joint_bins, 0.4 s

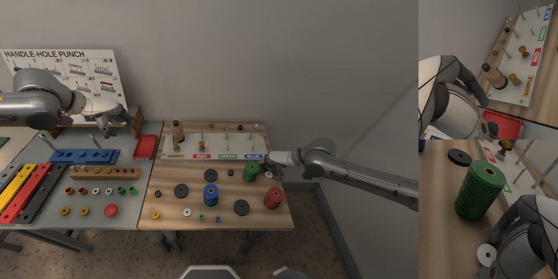R joints 26 66 -53 118 68 -40 -3, 512 -248 3, -9 8 -99, 58 82 2, 24, tips 15 22 122, 17 79 123, 6 47 80, -11 43 71. L joints 84 92 -98 131 79 -30 17, 548 298 224, 0 0 -100, -70 71 0, 12, tips 16 -31 122, 18 -71 123, 7 -47 80, -11 -43 71. Torso joints 752. Base. Head 0 48. Camera 132 0 649, 67 0 -74, 0 -100 0

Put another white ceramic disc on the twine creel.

128 128 128 127 130 129 126 32 129 135 128 129 121 129 128 128 128 128 128 128 128 128 128 128 128 128 128 31 128 128 128 128 128 128 128 128 128 128 128 128 128 128 128 128 128 128
